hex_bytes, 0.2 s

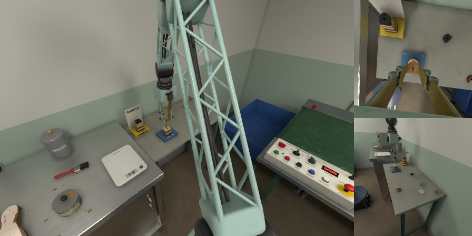R -72 628 826, 0 100 0, 75 0 66, 46. Camera 779, 0 60 80, 100 0 0

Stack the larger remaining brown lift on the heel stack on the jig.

801801831800800800C8C
